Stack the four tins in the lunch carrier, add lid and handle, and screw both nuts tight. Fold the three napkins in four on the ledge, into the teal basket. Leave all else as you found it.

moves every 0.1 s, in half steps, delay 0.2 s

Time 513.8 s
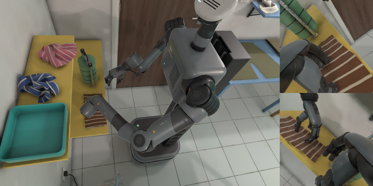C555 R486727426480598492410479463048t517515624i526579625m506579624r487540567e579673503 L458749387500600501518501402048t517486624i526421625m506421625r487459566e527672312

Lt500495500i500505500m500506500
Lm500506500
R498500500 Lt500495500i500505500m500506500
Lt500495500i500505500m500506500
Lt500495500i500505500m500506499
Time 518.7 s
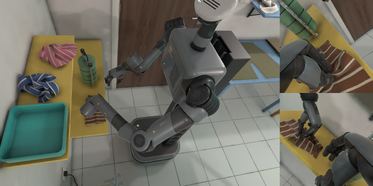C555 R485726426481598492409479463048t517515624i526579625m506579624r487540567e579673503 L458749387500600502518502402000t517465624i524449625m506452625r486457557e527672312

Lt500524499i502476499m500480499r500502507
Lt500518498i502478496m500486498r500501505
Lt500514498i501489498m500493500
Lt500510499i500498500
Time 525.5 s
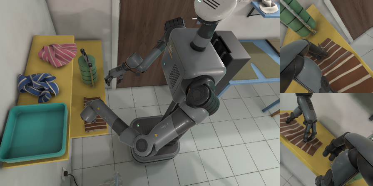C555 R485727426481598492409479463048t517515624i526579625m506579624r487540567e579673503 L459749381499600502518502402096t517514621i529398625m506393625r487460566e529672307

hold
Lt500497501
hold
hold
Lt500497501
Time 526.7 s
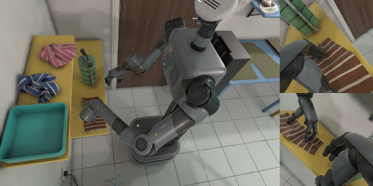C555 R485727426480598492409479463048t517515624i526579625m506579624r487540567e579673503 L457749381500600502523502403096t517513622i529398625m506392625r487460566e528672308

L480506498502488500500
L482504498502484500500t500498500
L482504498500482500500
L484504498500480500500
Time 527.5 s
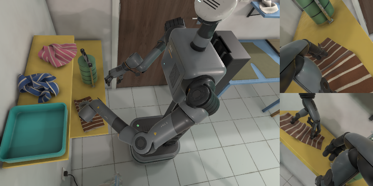C555 R485727426481598492409479463048t517515624i526579625m506579624r487540567e579673503 L450749380500600502543502410096t517511622i529398625m506393624r487460566e528673310

L486504497500480500500t499499501
L488504499500480500500t499500501
L494504499500480500500
L496506498500480500500
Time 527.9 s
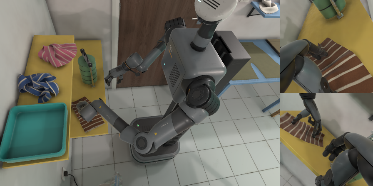C555 R485727426481598492409479463048t517515624i526579625m506579624r487540567e579673503 L447749380499600501558502418096t517512622i529398625m506393624r487460566e530675311

L498506498500478500500
L498504498500478500500
L498504498500480500500
L498506498500480500500t501499501
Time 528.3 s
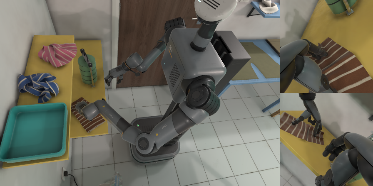C555 R485726426481598492409479463048t517515624i526579625m506579624r487540567e579673503 L446749380499600501569502428096t516513622i529397625m506393624r487460566e533678312

L498506500500480500500
L498506500500480500500t502499501m500501501
L498506498500480500500
L498506498500486500500
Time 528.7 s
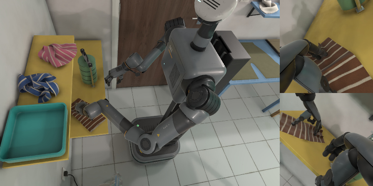C555 R485726426481598492409479463048t517515624i526579625m506579624r487540567e579673503 L445749380498600501578502437096t516513622i529397625m506393624r487460566e535681313

Lt502498501
hold
hold
L500506496500490500500
L501506494500480500500
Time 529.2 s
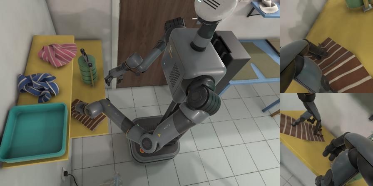C555 R485726426481598492410479463048t517515624i526579625m506579624r487540567e579673503 L445749380498600501582503443096t517513622i529397625m506393625r487460566e537683315

L503506494500476498500
L503506494500476498500
L503506494500474500500t502498500m500502500
L501506492500474500500
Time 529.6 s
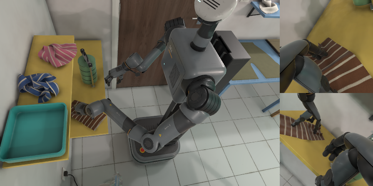C555 R485727426481598492409479463048t517515624i526579625m506579624r487540567e579673503 L445749379498600501588502452096t517513622i529397625m506393625r487460566e540685317

L501506494500476500500t502499500
L501506494500476500500m500501500
L503506494500474500500
L503506494500474500500t501499501e509508515
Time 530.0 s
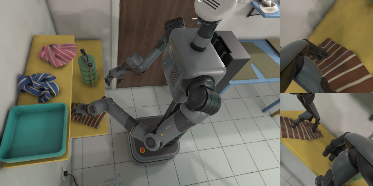C555 R485727426481598492409479463048t517515624i526579625m506579624r487540567e579673503 L445749378497600501595503470096t518512622i529397625m506394625r487460566e544689321

L505506494498478500500
L505506492498480500500t500499501
L507506493500478500500
L507506493500478500500e506506505
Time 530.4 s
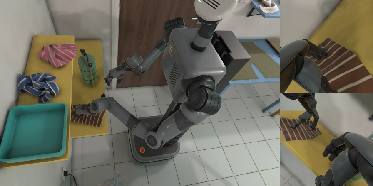C555 R485727426481598492409479463048t517515624i526579625m506579624r487540567e579673503 L446749377497600500599503486096t518512622i529397625m506394625r487460566e545690324

L507506493500480500500t500501500m500500499e498500496
L507506493500480500500m500501500
L507506493500478500500m500500501
L509506493500480500500m500500501e502500502
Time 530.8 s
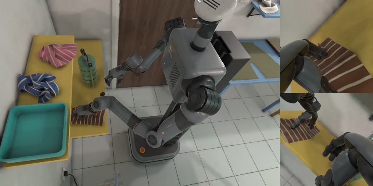C555 R485726426481598492409479463048t517515624i526579625m506579624r487540567e579673503 L447749375498600500600502501096t517513622i529397625m506394624r487460566e546691325

L513506493500484500500e503500494
L517506494500488500500
L521506494500490498500
L523506494500492498500
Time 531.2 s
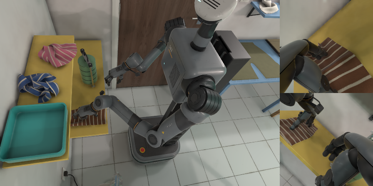C555 R485727427481598492409479463048t517515624i526579625m506579624r487540567e579673503 L448749374497600500599503514096t517513622i529397625m506392625r487460566e547692325

L524506498500494500500
L524506500m500503500
L524506500
L524506500
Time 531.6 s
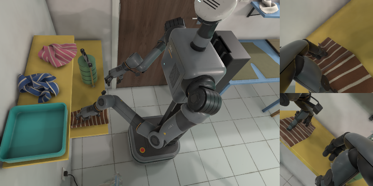C555 R485727426481598492409479463048t517515624i526579625m506579624r487540567e579673503 L453749374497600500598503519096t517513622i529397625m506392624r487460566e551693324

hold
Lm500501501
hold
L502506500
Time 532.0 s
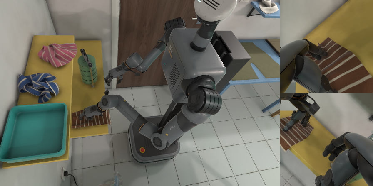C555 R485727426481598492409479463048t517515624i526579625m506579624r487540567e579673503 L456749374497600500598503519096t517513622i529397625m506393624r487460566e553694324

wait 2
L502506498
L502502498
R498502496496500502500 L502496498504502502500
R499502494494500501500 L502488496506502505500t500499500
R501502494494500501500 L502480496506502505500
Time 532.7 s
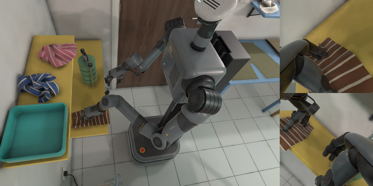C555 R485727426480598492410479463048t517515624i526579625m506579624r487540567e579673502 L457749374497600500598503519096t517513622i529397624m506393625r487460566e554694323

R500502496496500504500 L500480498506500505500t499500500m500499500
Lt500501500
Lt500501500
L500500500
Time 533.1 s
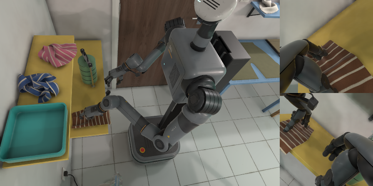C555 R485727425479597488410476464048t517515624i526579625m506579624r487540567e581674501 L457745374494600504598505518096t517512622i529397624m506393625r487460566e556694321

R500500500
hold
hold
R500498498
hold
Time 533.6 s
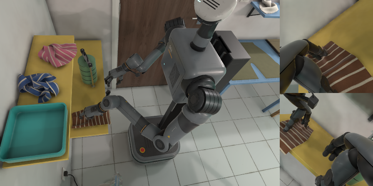C555 R485727425479597488410476464048t517515624i526579625m506579624r487540567e581674501 L457745374494600504598505518096t517513622i529397624m506393625r487460566e556694321

hold
R499504490491502505500t500502500i500498500m500498500 L511492493509502507500t500498500i500501500m500502499
R496510480483502512500t500503500 L519484486517504514500t500493502i499506501m500507500e542502462
R497512474481502514500t500508499i500496499m500496499r500500498 L526480482520504518500t500488502i499510500m500511500e553502457
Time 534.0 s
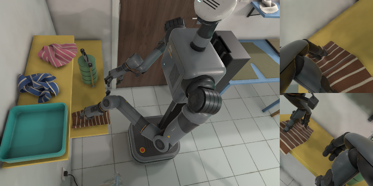C555 R485727425478597487410475464047t517515624i526579625m506579624r487540567e581674501 L457745374493600505598506518096t517513622i529397624m506393625r487460566e556694321

R497512472481502514500t500501500i500499500m500499500r500499500 L526480482520502518500t500485501i499508499m500512500e556500463
R497514474482502514500r500500501 L524482484520502518500t500487500m500511500
R498514478482502516500r500500501 L523482486520504518500t500490500i500505499m500512500
R500512480484500517500i500501500m500501500 L527486489522506520500t500489500i499510500m500512500
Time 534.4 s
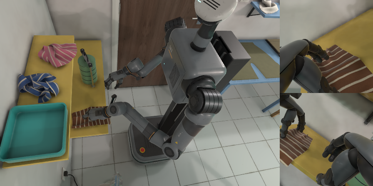C555 R484729419469591474413462470040t517519624i526576625m506576624r487540566e589679492 L462741371481596519597516517074t517499624i528409625m506406625r487460566e566695314

R504512482486498515500 L529492489522508520500t500494500i499511500m500512500
R504512484488498515500 L531498489520508520500t500496500i499509500m500505500
R504514484488500517500 L529498491520508520500t500497500m500504500
R504514484488500517500 L531498493520510520500
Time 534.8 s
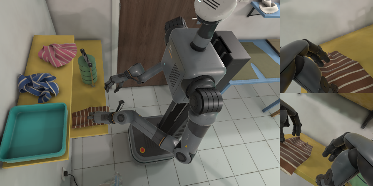C555 R484732414458583464418448475043t517517624i526577625m506577624r487540567e600684473 L468738369467587537594529516050t517488624i526421625m506421625r487460566e583694309

R504512482488498515500 L531498493522510520500t500497500m500502500
R504512482488498515500 L531500491522508520500i500502500m500502500
R502514484488498517500 L531500491520508520500t500493499i500504499m500504499r500500498
R504514484488498517500 L531500493520508520500t500499500i500501500m500501500r500500501
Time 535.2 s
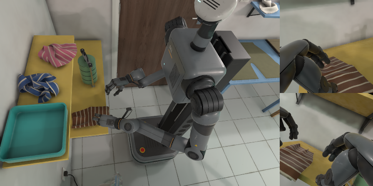C555 R484735410449574456426436480043t517517624i526577625m506577624r487540567e604685458 L474737368458575552590540515045t517485624i526423625m506423625r487460566e597695316

R504514484488498515500 L531502493520508522500i500499500m500499500r500500501
R506514482490498515500 L529506495510506525500r500500501
R506516482492498517500e490508481 L526512499501502528500t500501500
R508516485492498517500e487508493 L526516503497500528500i500499500
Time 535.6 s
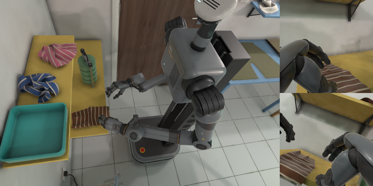C555 R485737406441563450434426484043t517517624i526577625m506577624r487540567e604687450 L481736367450560562583553515043t517483624i526424625m506424625r487460567e606695329

R507516487492498517500e484510500 L526514505495500528500
R508516485494498518500e481512506 L524514502495500530500e503498534
R508518483494498518500e479514510 L524516500495500530500e498500516
R508516483494498518500e475514510 L524514502495500530500e494502501
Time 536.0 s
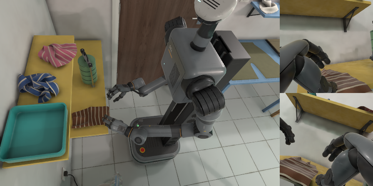C555 R487740403434552446445417488043t517517624i526577625m506577624r487540567e600689449 L486739368438550561570571512044t517484624i526423625m506423625r487460567e608695341

R508516485494498518500e473514511 L524514502495500528500e491504493
R508516485492498517500e469516513 L524514502495500528500e487506489
R506518484494498518500e464518515 L524516502495500528500e483506488
R506520484496498518500e460518514 L518520506493494525500e480508496
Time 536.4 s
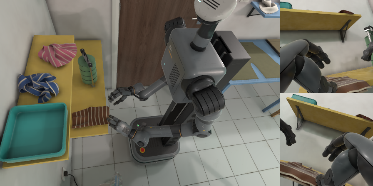C555 R488743399428540443457410492043t517517624i526577625m506577624r487540567e594692451 L491741368428538559553584510044t517484624i526423625m506423625r487460567e607695341

R507522487496498518500e457516512 L511522507492488523500e478506504
R507522489496500518500e453516509 L507524509490484523500e475508508
R507522489496498518500e449516507 L507524509490484521500e471508507
R507522487496498518500e445516503 L509524507492484521500e467508507
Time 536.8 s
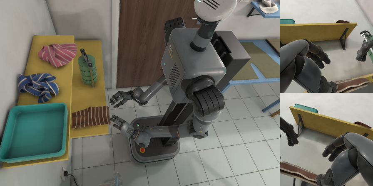C555 R490747396424527441470405495043t517517624i526577625m506577624r487540567e585696453 L494745369418527551535593507044t517484624i526423625m506423625r487460567e602697341

R505522486496498520500e442514494 L509526507492484521500e461508512
R503520486498498518500e441514482 L507526507490484521500
R501518488498500516500e444510474 L503524506490484519500
R495514489499500514500e447508471 L495520508494484518500
